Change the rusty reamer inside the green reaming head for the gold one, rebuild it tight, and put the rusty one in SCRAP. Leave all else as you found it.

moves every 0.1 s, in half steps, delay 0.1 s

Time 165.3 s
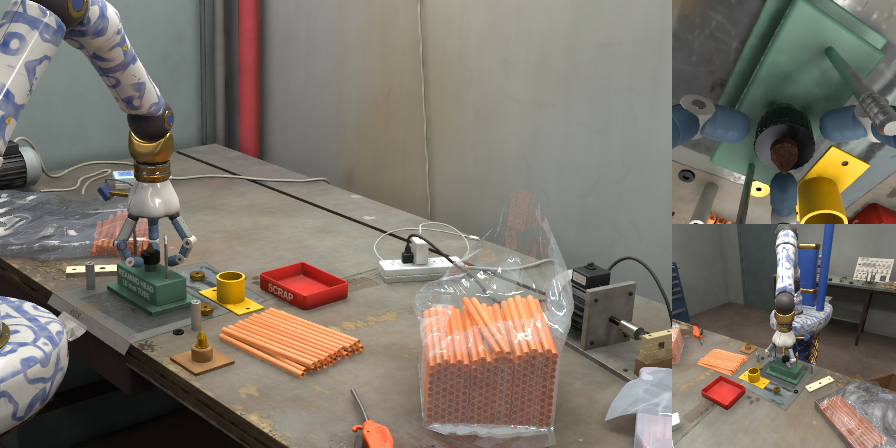C519 R429662681500600500576500565046t500469632i527516632m473515632e407547625

hold
hold
R494498524
R493500545
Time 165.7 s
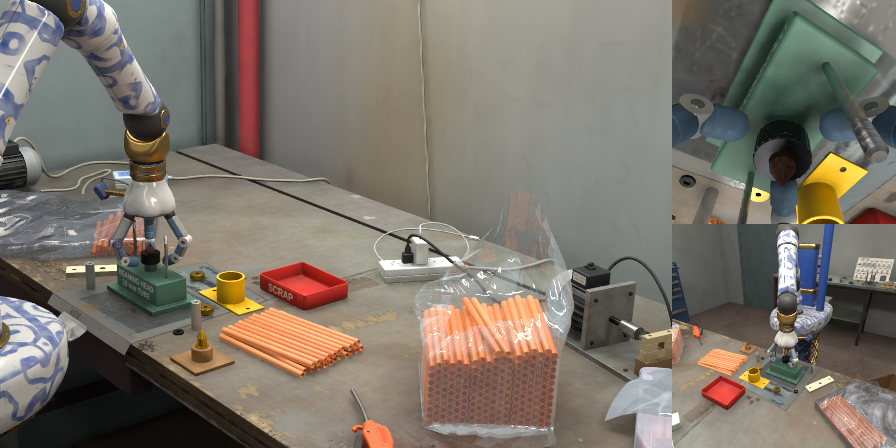C519 R428662682500600500576500565047t500468632i527516632m473515632e406547625

R501502546
R514500532
R518498514
R512500499
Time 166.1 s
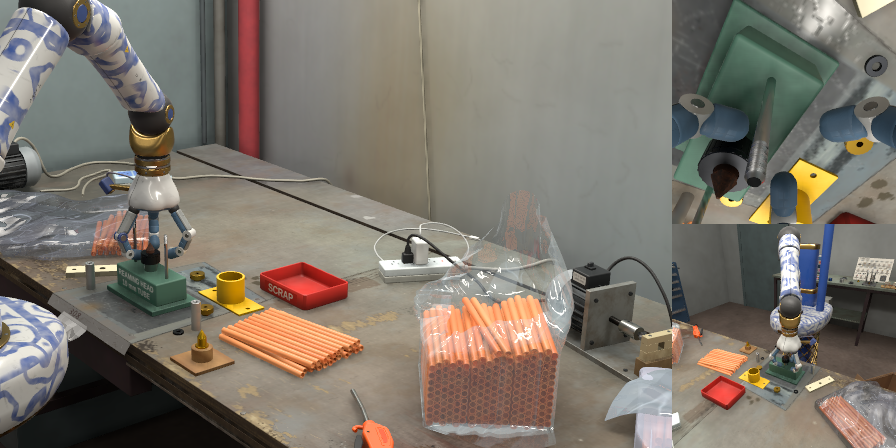C519 R429662691500600500576500565047t500468632i527516632m473515632e407551630

R503500479
R498500464
R508498458
R525498463
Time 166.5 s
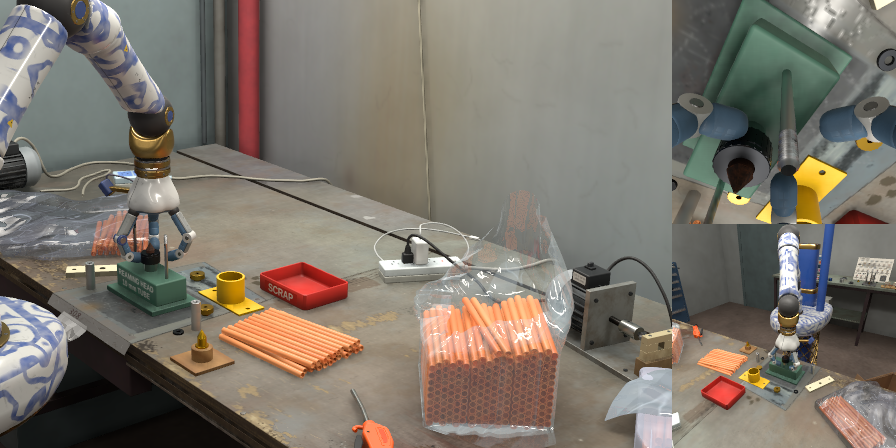C519 R429662687500600500576500565047t500467633i527516632m473515632e407550628

R537500479
R541500492t500504499
R524500491
R499500487t500506498
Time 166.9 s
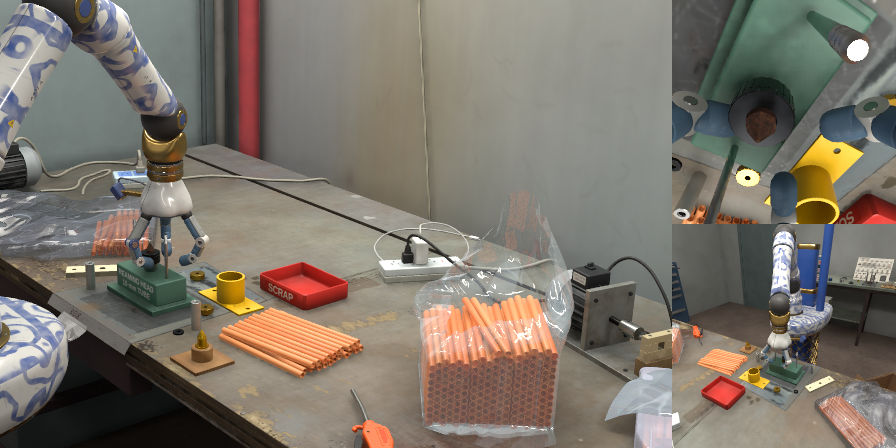C519 R436662682500600500576500565049t500466633i527516632m473515632e410549625

R469498495t500504499
R451498513t500501500
R456500540t500499500
R476500555t500498500
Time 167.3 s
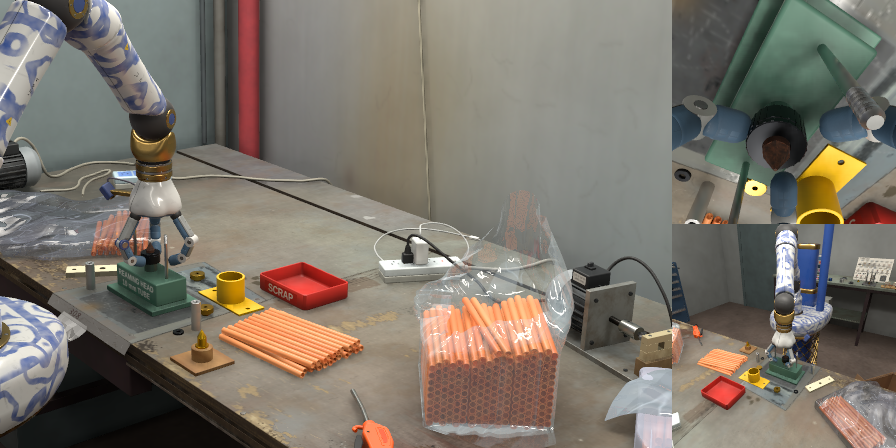C519 R429662683500600500576500565046t500470632i527516632m473515632e408547625

R503502543
R517500516
R512498488
R503498469
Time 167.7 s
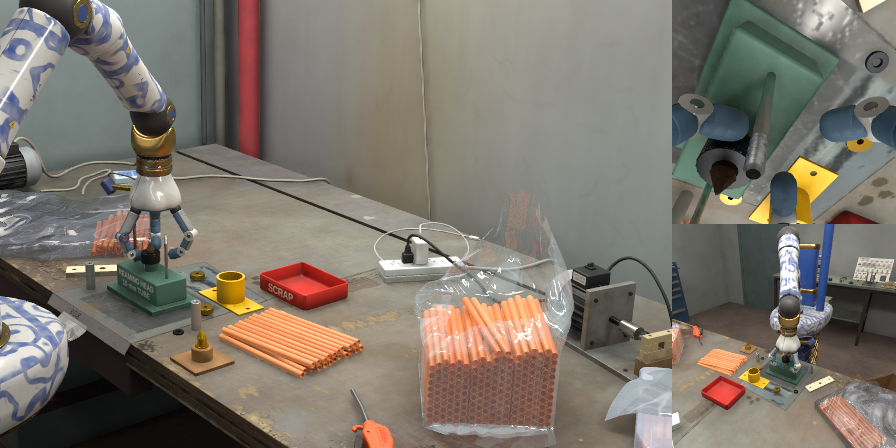C519 R429662690500600500576500565047t500468632i527516632m473515632e407551629

R511498461
R525500463t500501500
R537500479t500503500
R541500492
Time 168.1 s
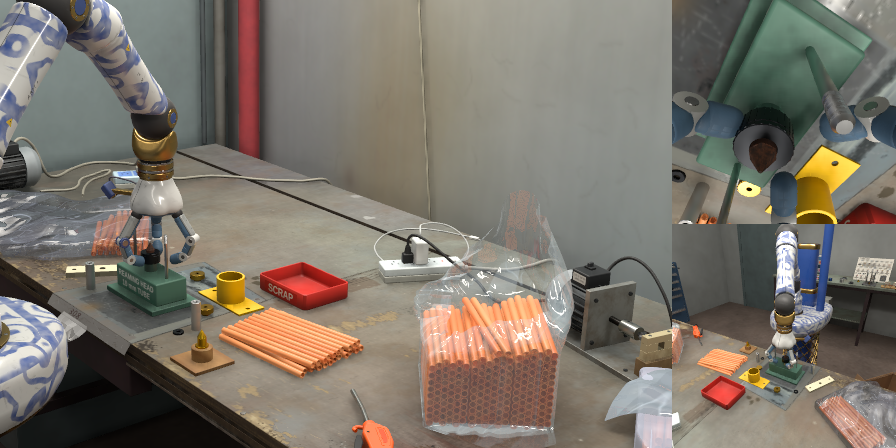C519 R432662683500600500576500565049t500465633i527516632m473515632e408548626

R527500492t500505499
R506500485t500506498
R481498488
R467498494t500499500
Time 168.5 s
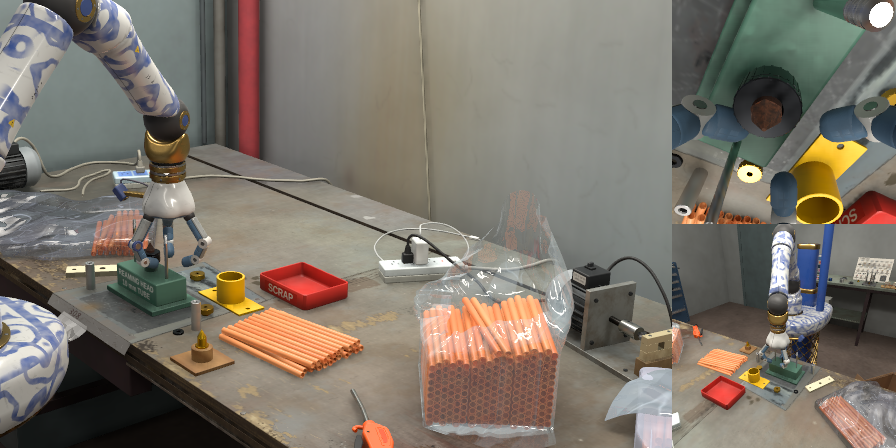C519 R436662680500600500576500565045t500470632i527516632m473515632e410548624

R461500505
R465500511
R478500510
hold
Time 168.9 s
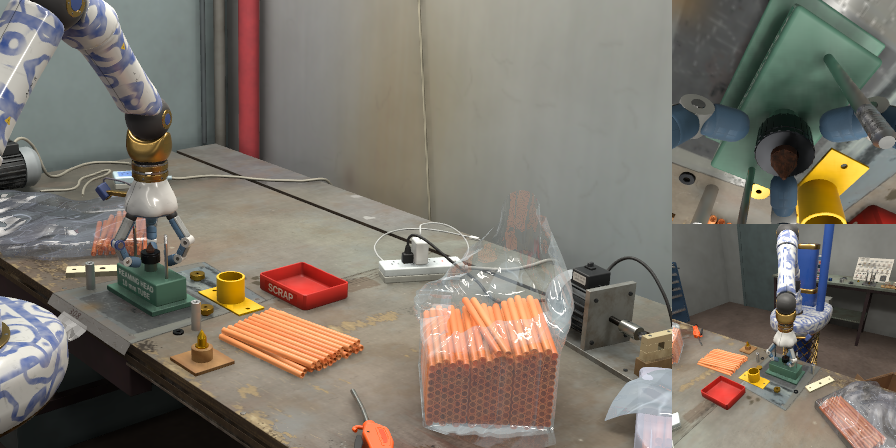C519 R428662682500600500576500565046t500469633i527516632m473515632e407547625

hold
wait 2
R500498500500502500500t500504500i496497500m504498500
R500498500500506500500
R500498500500514500500
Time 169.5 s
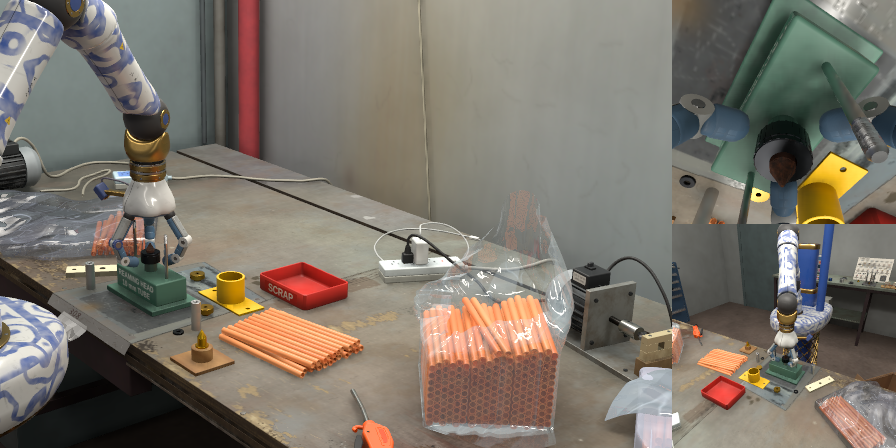C519 R428662682500600500576500565045t500469633i527516632m473515632e406547625

R500496500500520500500t500503499
R500496500500526500500t500501500
R501496498500526500500
R500496500500518500500
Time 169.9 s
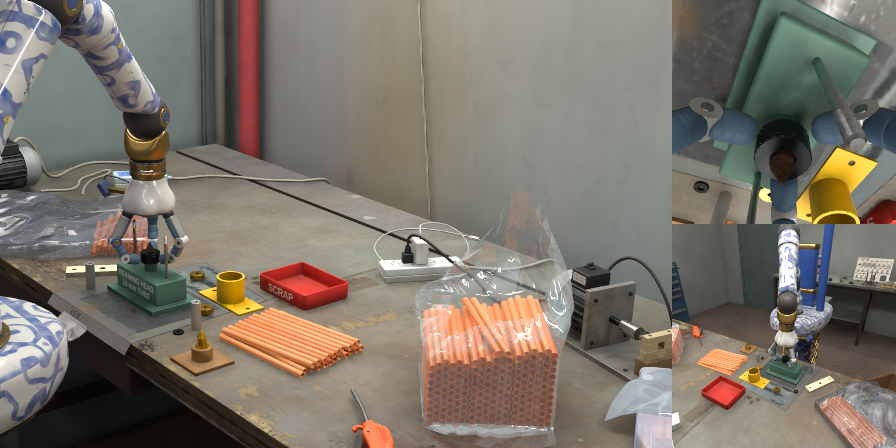C519 R428662682500600500584500554037t500474632i523513632m477513632e405546625

R500498500
hold
hold
hold
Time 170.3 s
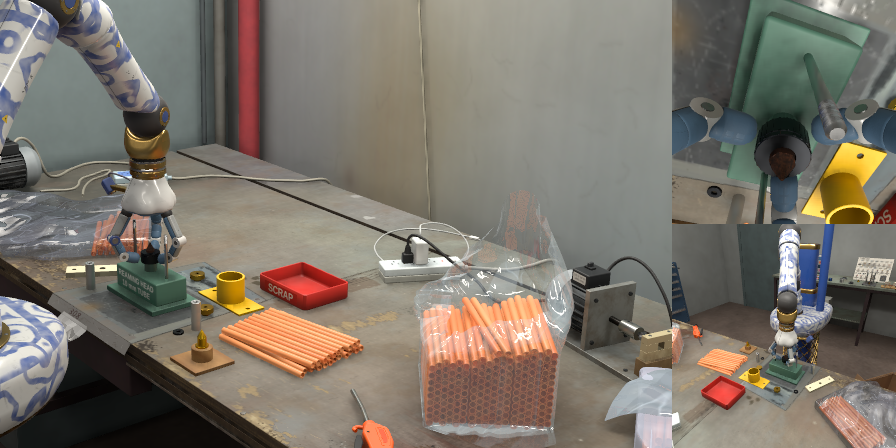C519 R428661682500600500588500547037t500473632i523513632m477513632e404546625

Rt500502500i498499500m502499500
R500500500500498500500t500504500i496498500m504498500
Rt500504500
R501500498500496500500t500504500i496498500m504498500
R501500498500490500500t500503500i496498500m504498500
R500498500500478500500t500498500i499499500m499500500
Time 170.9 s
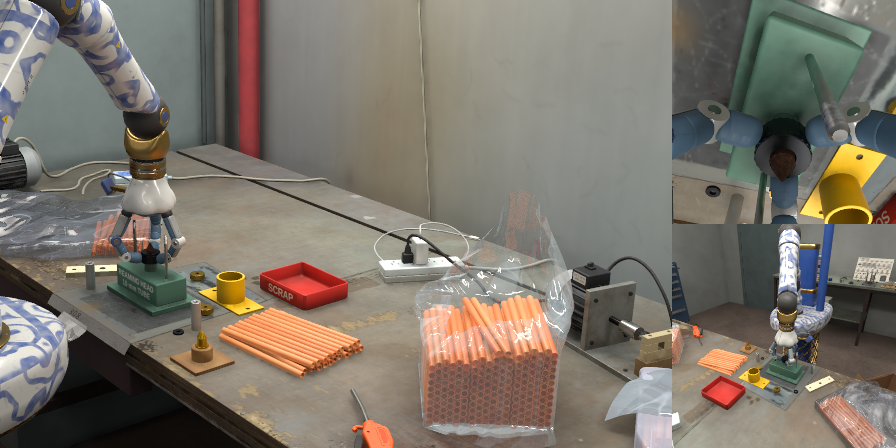C519 R428662682500600500587500549029t500477633i520511632m480512632e405546625

R500500500500450500500t500503497i494497496m506496496
R500500500500428500500t500508494i488493491m512493491
R500496500500446500500t500513492i484491488m517490488
R500494500t500512494i485491490
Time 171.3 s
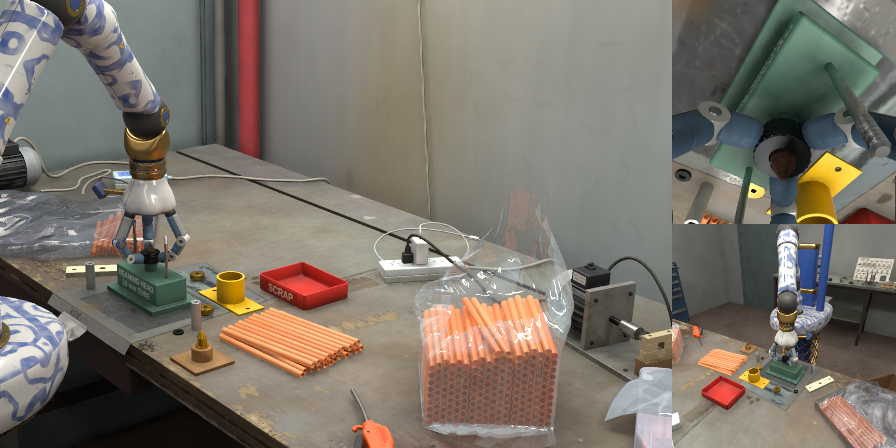C519 R428662682500600500567500574026t500478631i518510631m482510631e407546624

R500494500t500511494m516492490
hold
R500500500500500500500
R500500500
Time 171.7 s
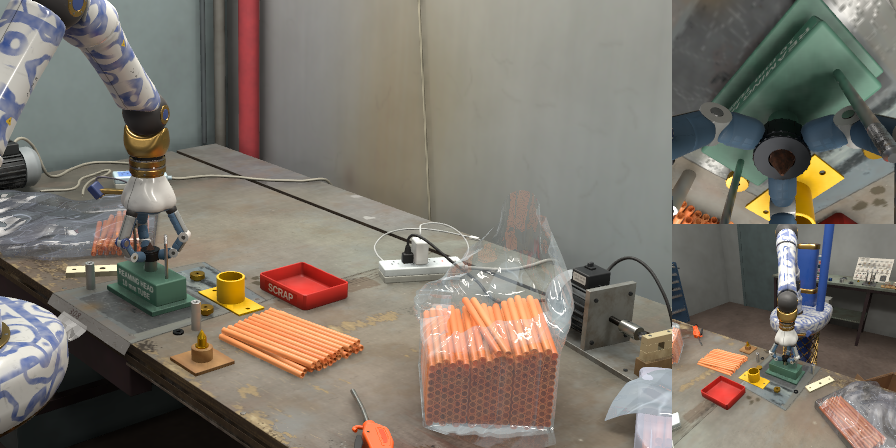C519 R428661682500600500560500580025t500478631i517510631m481510631e407546623

R500498500
R500488500
R500476500
R500464500
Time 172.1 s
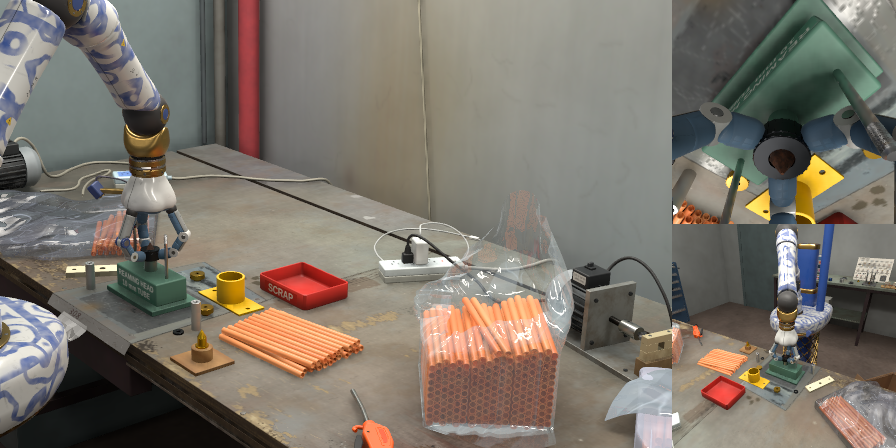C519 R428660682500600500560500580025t500478631i517510631m481510631e407546623

R500460500
R500474500
hold
hold
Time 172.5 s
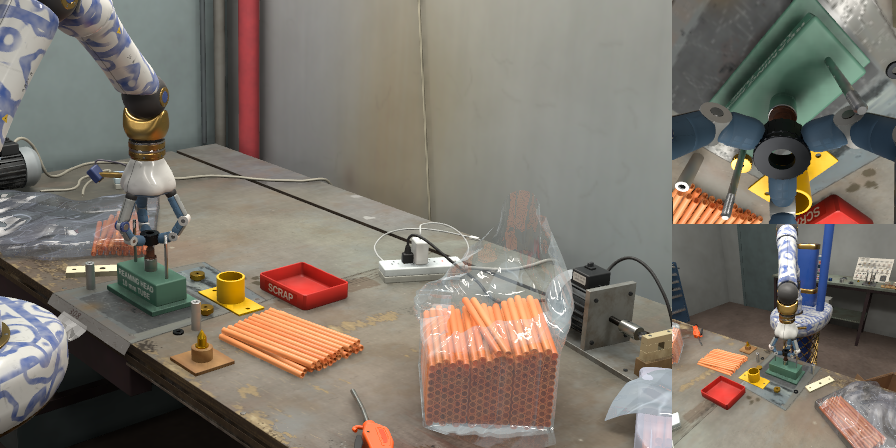C519 R428653682500600500560500580025t500478631i517510631m481510631e406543620

hold
Ri487490490
R501488498
R502468495500496500500
R505454478500482500500
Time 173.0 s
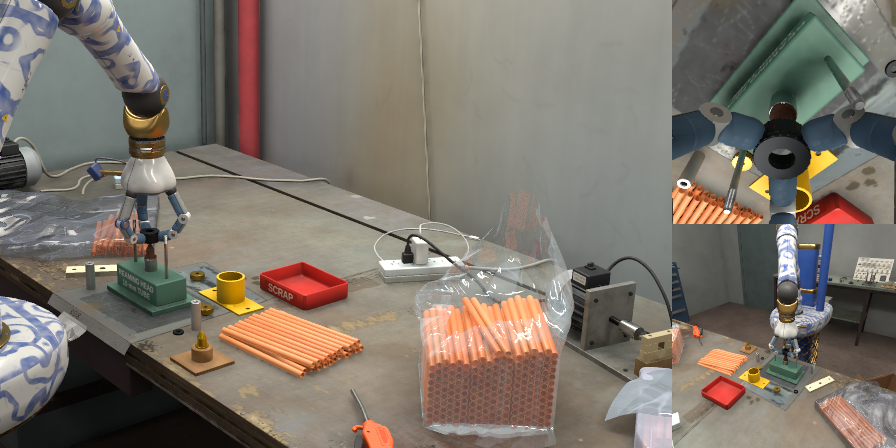C519 R428652682500600500560500580025t500478631i517510631m481510631e406543620

R511450450500462500500
R516464424500444500500
R518488410499434502500
R520516409499432502500
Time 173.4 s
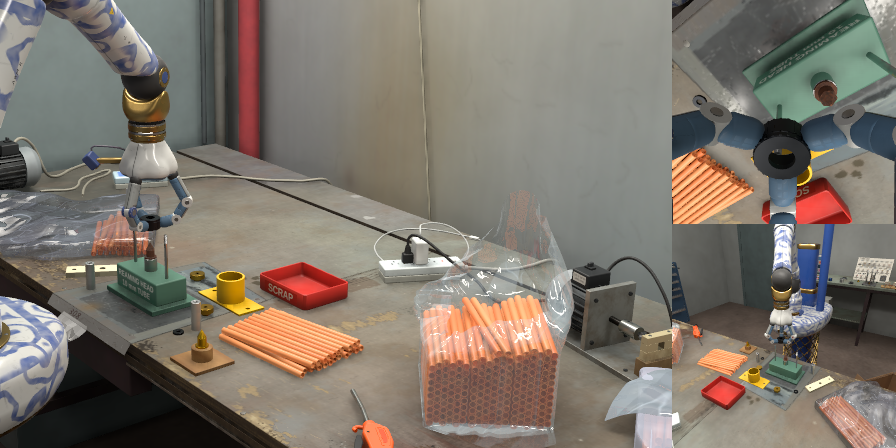C519 R430643670501600500532499595025t500478631i517510631m481510631e404536610

R521538413499434502500
R517558427500444500500
R510578448498460499500
R505590469498476499500
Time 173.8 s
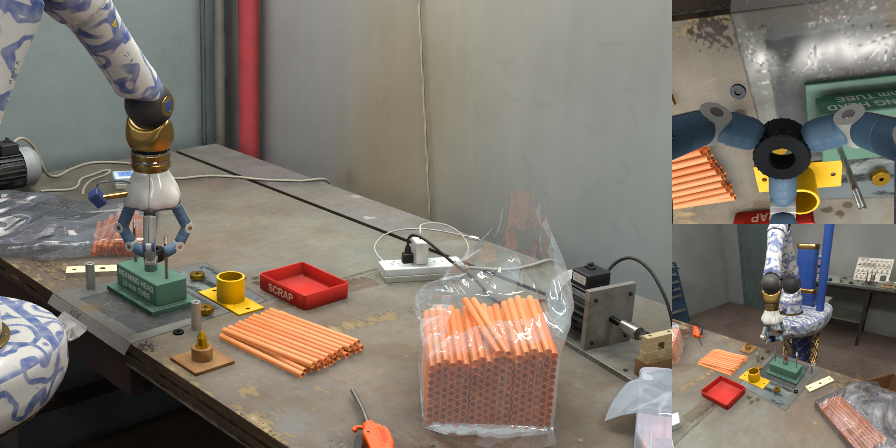C519 R434653653500600501489499599025t500478631i517510631m481510631e406534601

R504596486
R500588496500496500500i487489490
R498572499
R498552499
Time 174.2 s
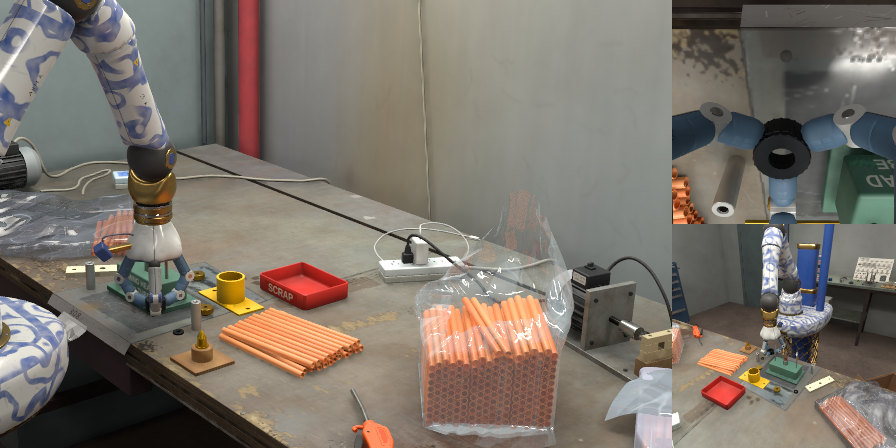C519 R435672651500600500481500598025t500478632i517510631m482510631e415541609

R500534500
R500518500
Rt500510494i488491491m515494491
Rt500507496i491492494m512496494
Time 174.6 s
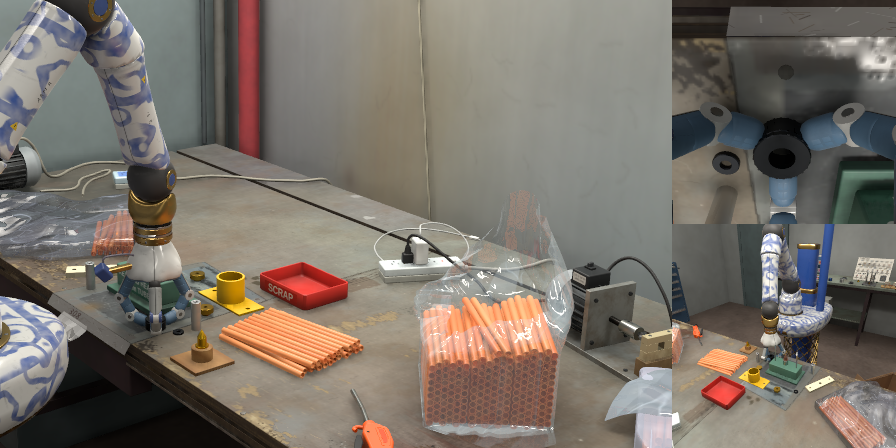C519 R435679651500600500481500598025t500478632i518510631m482510631e419546614

hold
hold
Ri490493493
R500502500
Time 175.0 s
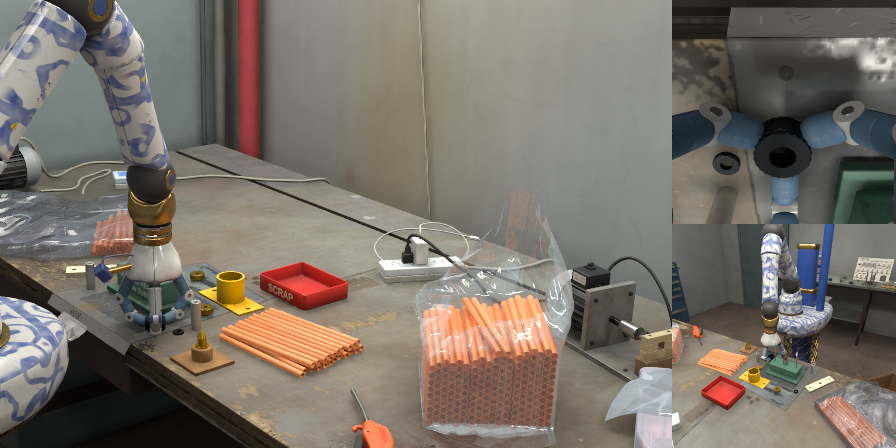C519 R435679651500600500482500598026t500478632i519509632m483511631e419546614

hold
R500500500t500509495i488492491m512493492
Ri487492491
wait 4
Rt500508496i489493493m511493493
Rt500503498i495497497m505497497
R500498500t500499500i500500501m500500501
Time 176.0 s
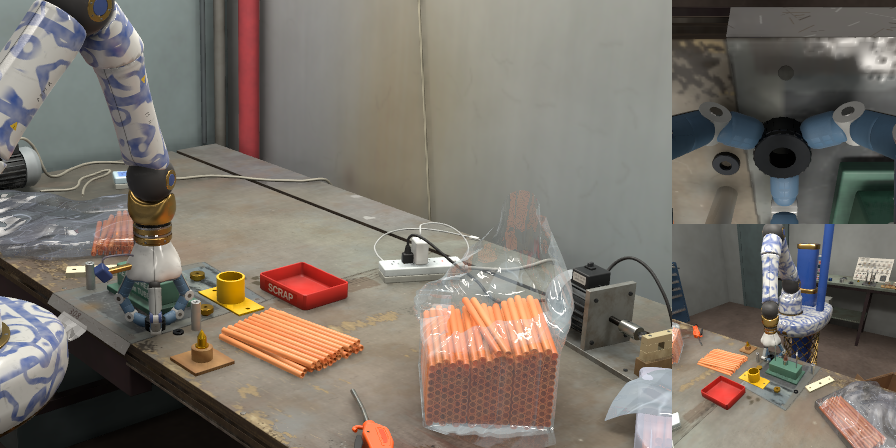C519 R435679651500600500482500598026t500478632i518509632m482511631e419546614

Rt500499500i501501500m499501500
Rt500498500i502501500m498501500
Ri502501499m498501499
Rt500496500i504502500m496502500
Rt500496500i504503500m496503500
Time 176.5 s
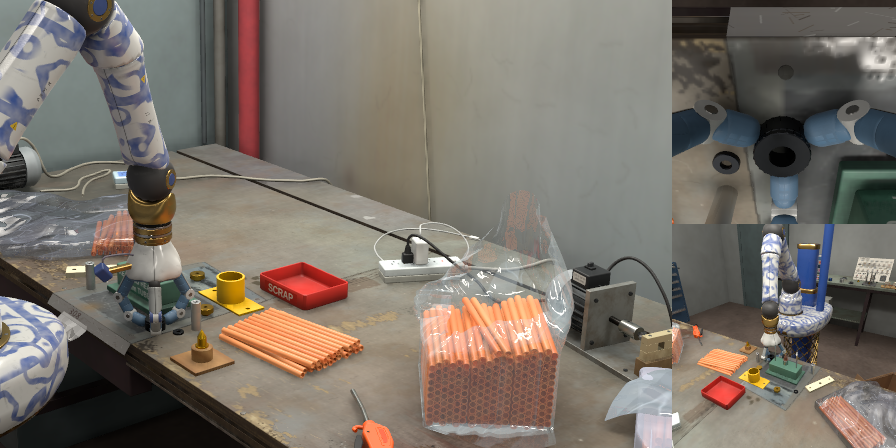C519 R435679651500600500482500598031t500475632i521510632m480512632e418546614

Ri503503501m496502501
Rt500499501
R500498500
R500480500i501501500
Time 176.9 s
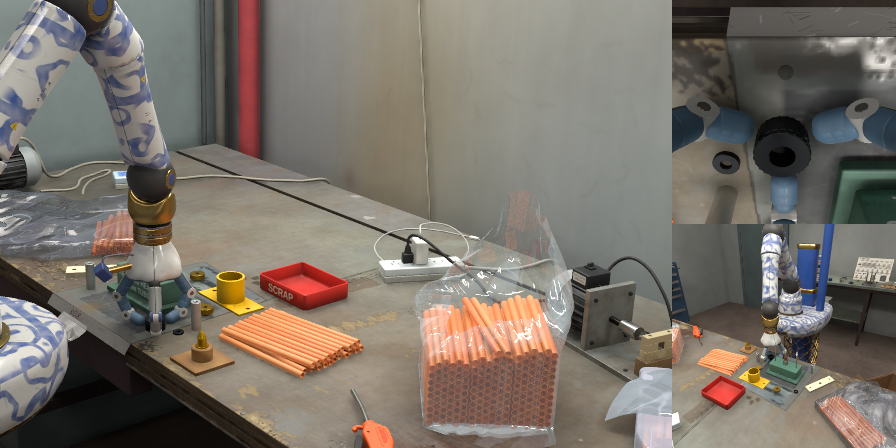C519 R435679651500600500482500598039t500472632i524513633m476514632e418546614

R500456500
R501426503500504500500
R499402508500510500500
R497392523500522500500
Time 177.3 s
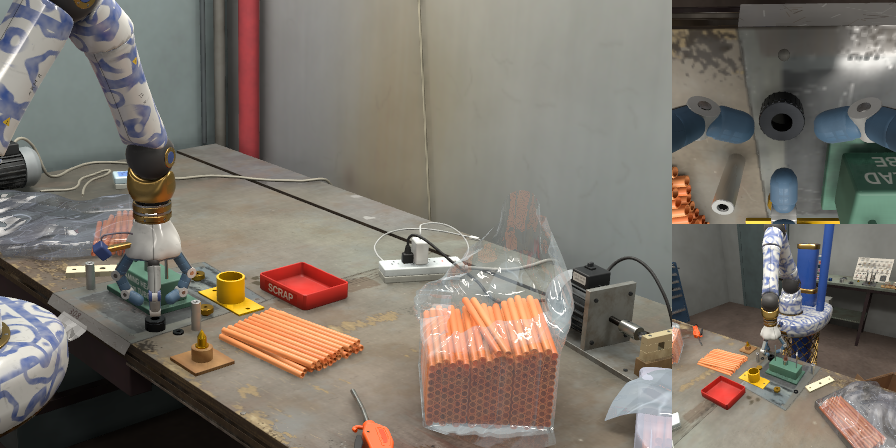C519 R435667651500600500484500599040t500472633i525514632m476514632e415541609

R494396539500536500500
R489412561499556502500
R483426580499574502500
R480446596498590499500
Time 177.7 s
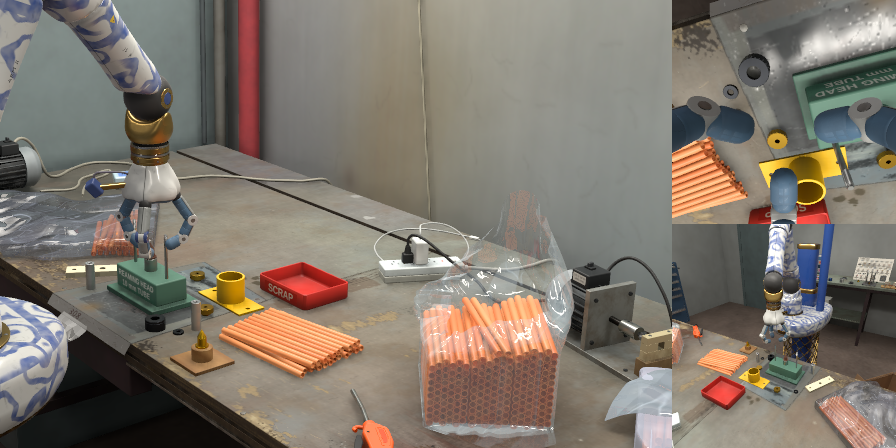C519 R433647660500600500515500599040t500472633i525514632m476514632e405534603

R477464603498598499500
R481492588500584500500
R486514562502558501500
R493518532503532499500
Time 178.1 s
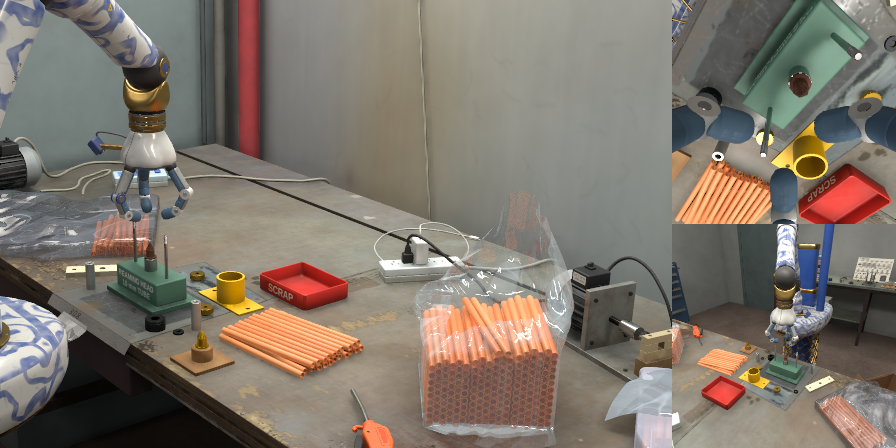C519 R429641679500600499570501572040t500472633i525514632m476514632e403538613

hold
hold
hold
hold
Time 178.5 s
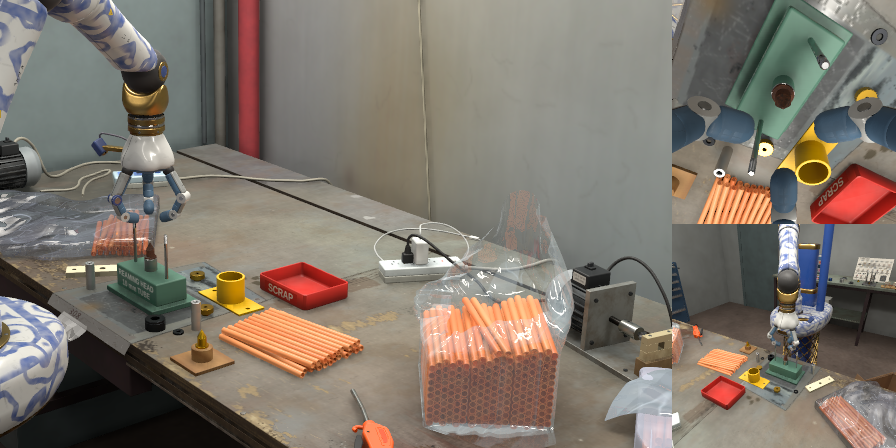C519 R428643682500600500576500565040t500472633i525514632m476514632e402540617

R500514500t500502500i498500500m501499500
R500530500t500505500i496498500m504498500
R500542500t500505500i496498500
R500544500t500504500i496497500m504498500
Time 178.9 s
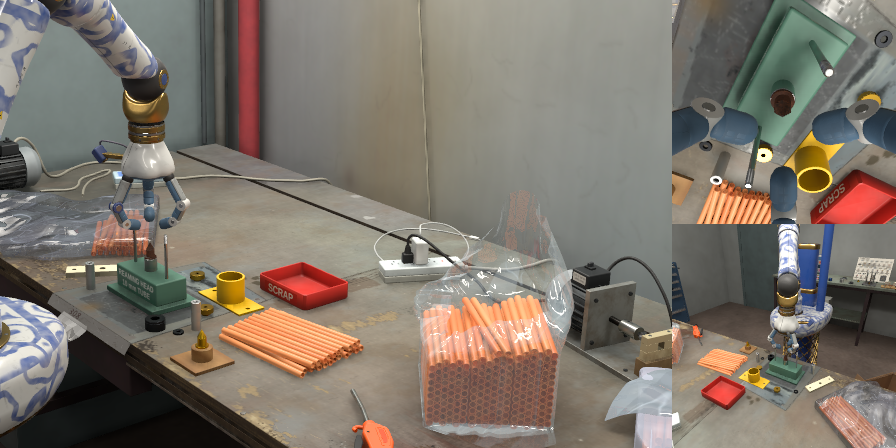C519 R428647682500600500576500565035t500475633i523513633m478513633e403541618

R500546500t500499499i499499499m501499499
R500544500t500504497i493496496m507496496
R500538500t500499500i499500500m501500500
R501528498t500504498i494497497m506497497
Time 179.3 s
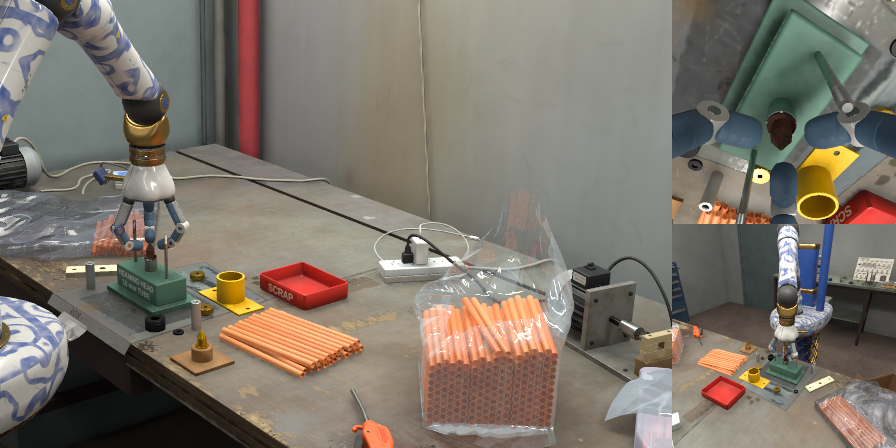C519 R428657682500600500576500565026t500478631i518510631m482510631e405544622

R501514498t500500501i501501502m498501502
Rt500503499i497498499m503498499
Rt500499502i502501503m497501503
Ri502501502m498501502
hold
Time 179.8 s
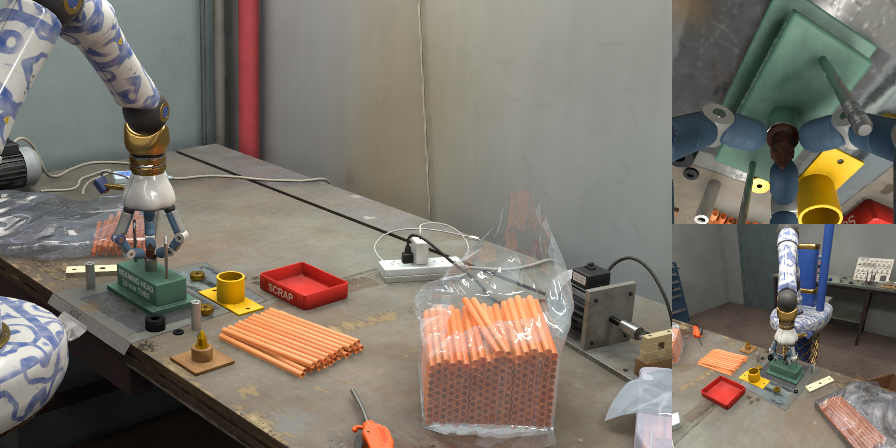C519 R428660682500600500576500565022t500480631i516509631m484509631e406545624

hold
Rt500505500i496497500m504498500
hold
Rt500505500i495497500m505497500
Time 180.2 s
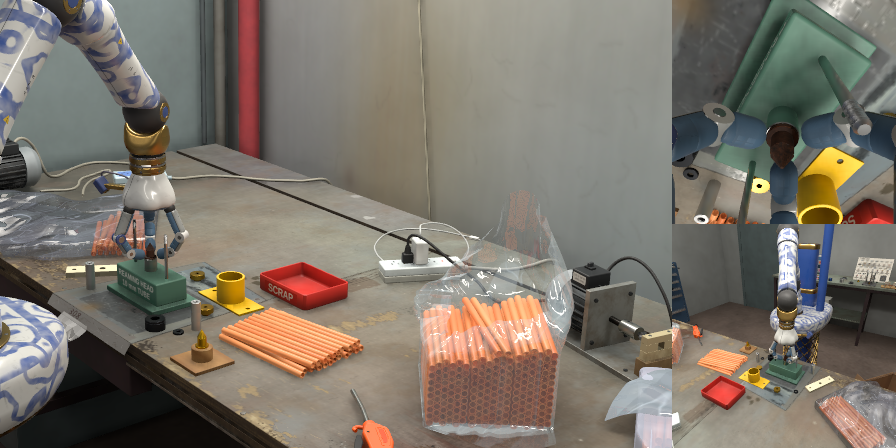C519 R428660682500600500576500565022t500481633i517509633m483510633e406545623

Rt500504500i495498500m505497500
Rt500504500i495498500m505497500
Rt500504500i495497500m505497500
Rt500499500i498498500m501500500
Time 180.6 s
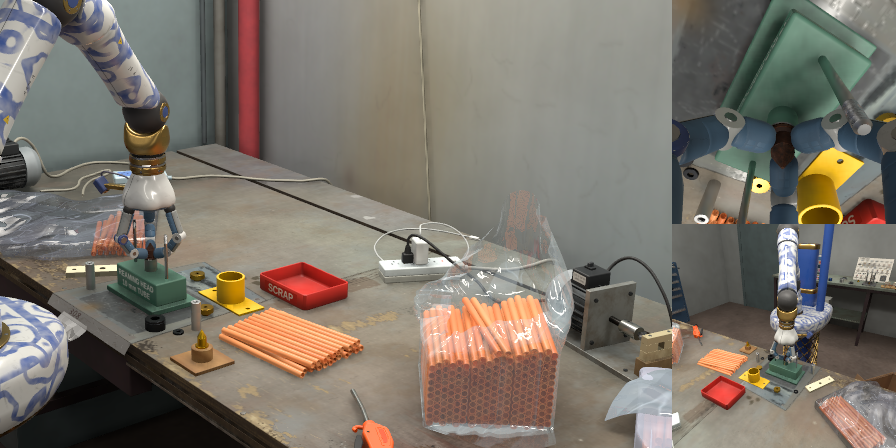C519 R428660682500600500576500565011t500486633i511507633m488507633e406545623

Rt500502498i497498497m504498497
Rt500505496i493496494m507496494
Rt500506496i492496494m508495494
R500494500t500504498i494497496m506496496
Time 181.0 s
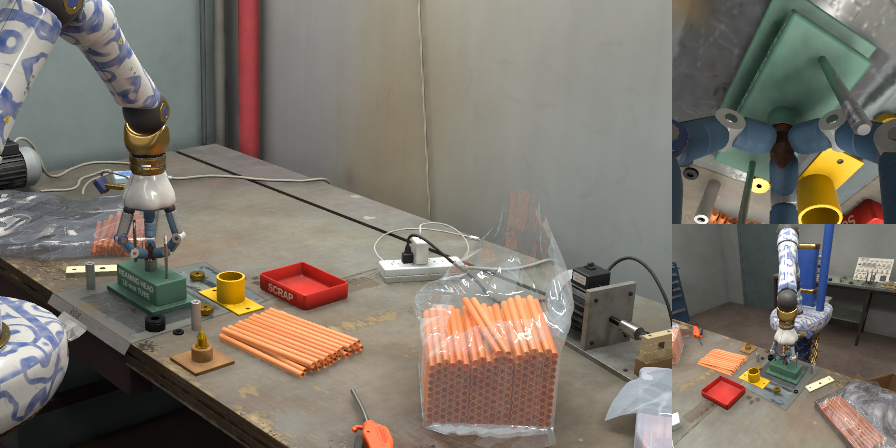C519 R428660682500600500576500565009t500486632i510506632m489506632e406545623

R500486500t500504498
R500476500
R500468500
R500474500
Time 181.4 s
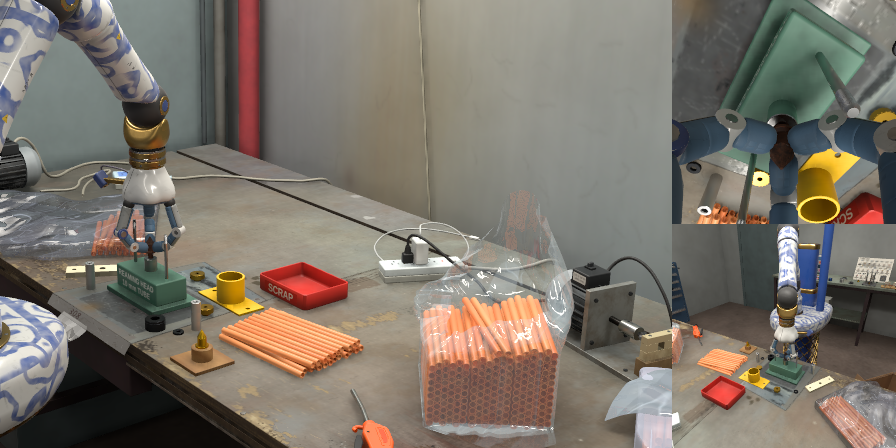C519 R428656682500600500576499565009t500486632i510506632m489506632e405544622

R500486500
hold
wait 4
R500502500
hold
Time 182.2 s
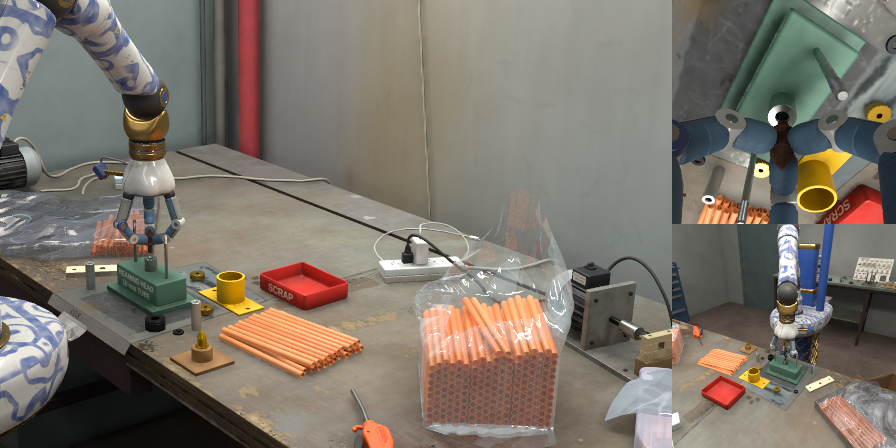C519 R428654682500600500576500565009t500486632i510506632m489506632e405543621

R500500500
hold
hold
R504480500
R516462503
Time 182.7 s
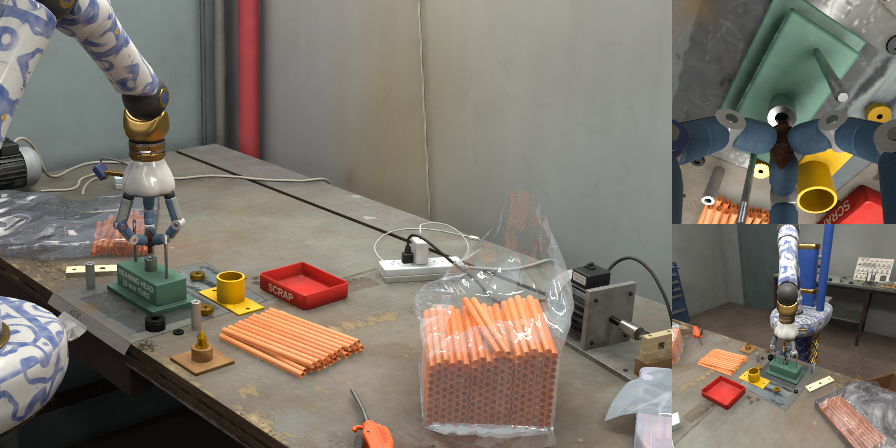C519 R428654682500600500576500565009t500486632i510506632m489506632e405543621

R545462507
R575478513501500498500
R594498515
R598512515503500497500
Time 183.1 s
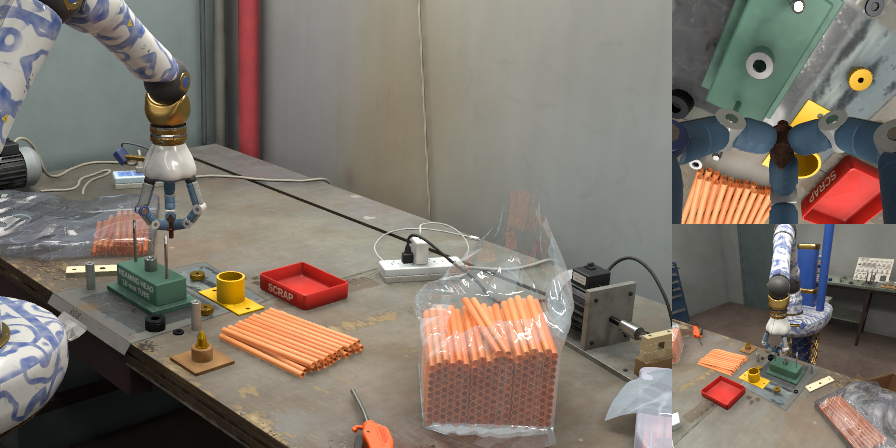C519 R439647684501600500576499565009t500486632i510506632m489506632e407543620

R598520515
R598522515504500495500t500505497i494496496m507495495
R598524515t500506496i493496495m508495494
R598522515503500497500m508494494
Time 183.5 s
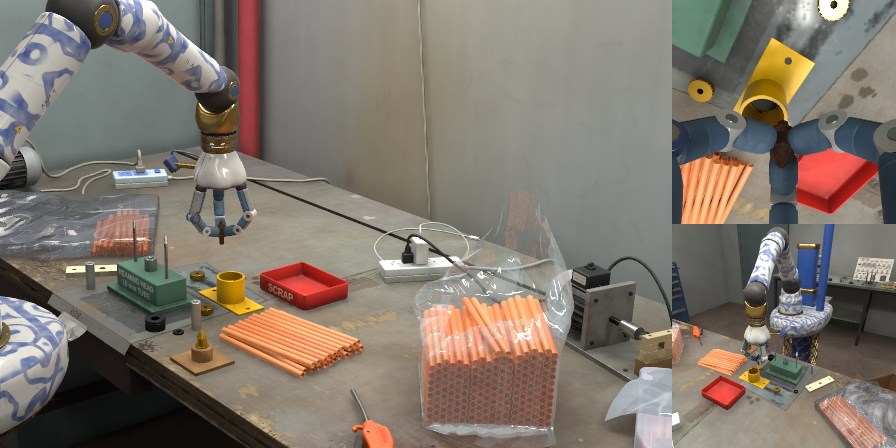C519 R460651687503600502576497565009t500486632i510506632m489506632e418552624

R598522515504500495500i492496494
R598522515504500495500
R598524517504500495500
R594526515
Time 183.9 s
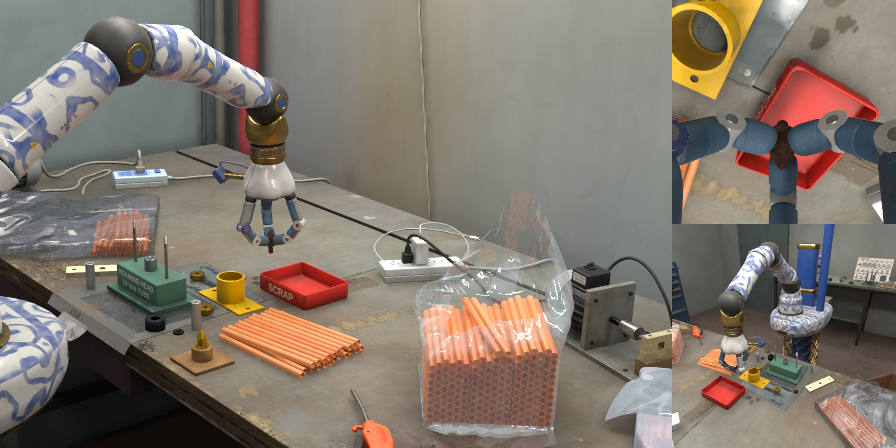C519 R481656690504600504576494565009t500486632i510506632m489506632e428565628

R572528510503500497500
R547528507
R522518505
R507508503
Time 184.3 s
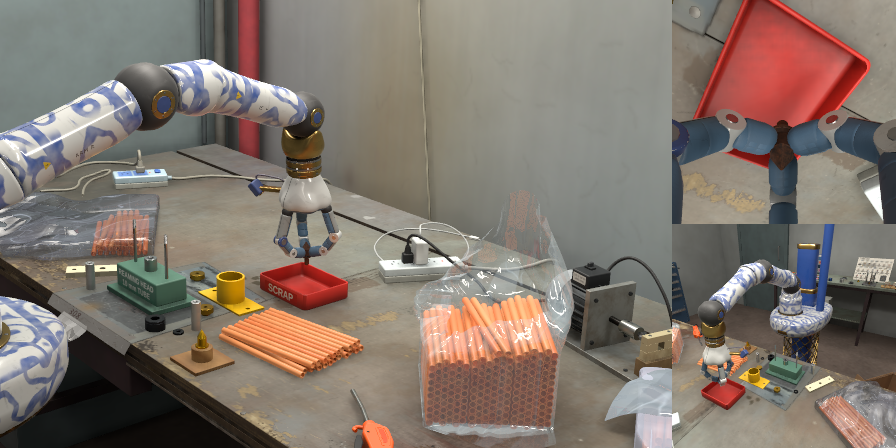C519 R494662692505600505576493565009t500486632i510506632m489506632e437581631

hold
R500498500501500498500
hold
hold
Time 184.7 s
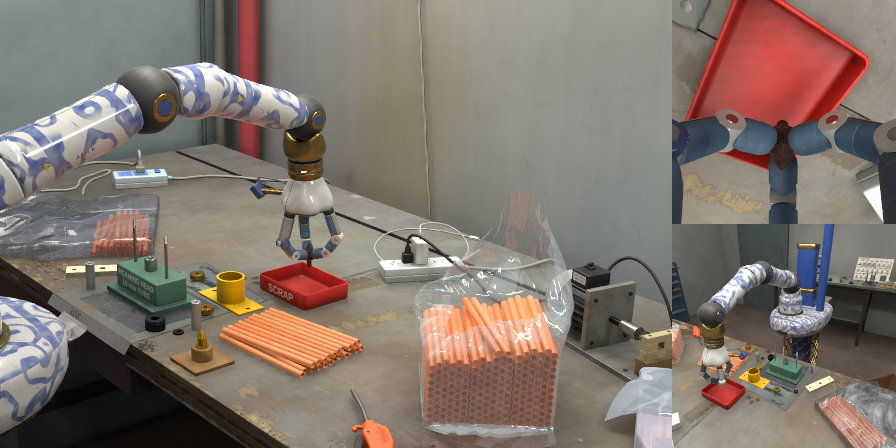C519 R495662692506600506576492565009t500486632i510506632m489506632e437583631

hold
hold
R501516503
R501534503501500498500
R501546503
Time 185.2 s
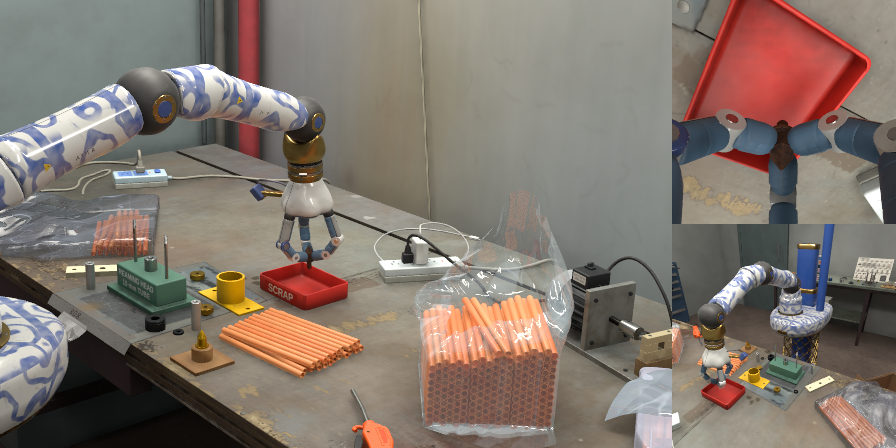C519 R495664693506600506576491565009t500486632i510506632m489506632e437583631

R500544500
R500536500
R501524498
R500510500
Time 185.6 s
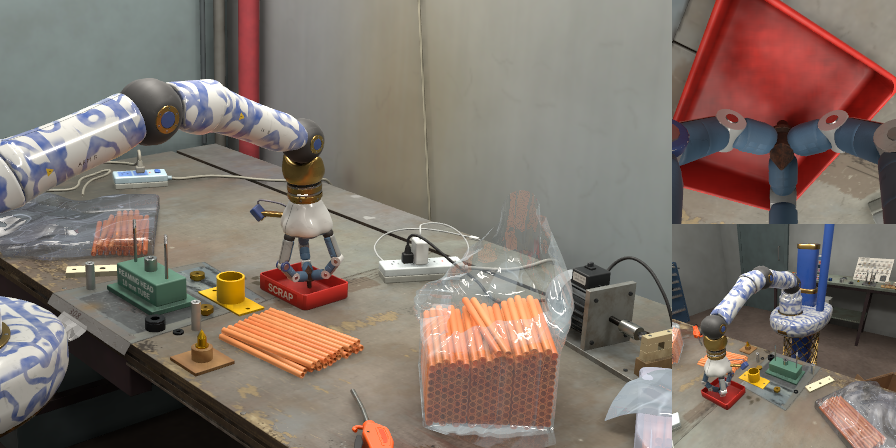C519 R495673693507600506576491565009t500486632i510506632m489506632e438587632

hold
hold
Ri493495495
Rt500504498i495496497m506496496
Rt500502499i498499499m502498499
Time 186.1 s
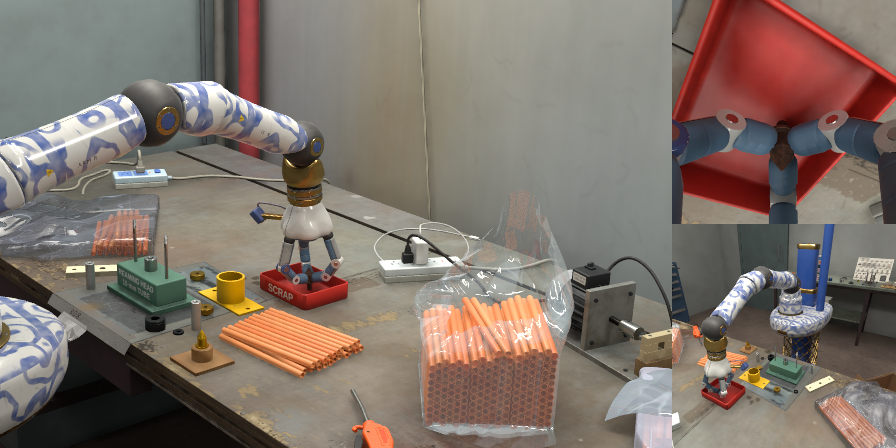C519 R495673693507600506576491565008t500486632i510506632m489506632e438588632

Rt500499500i500501500m499500500
Rt500499500i501501500m499501500
Rt500498500i502501500m498501500
Rt500497500i502501500m498501500
Rt500494500i506504500m494503500
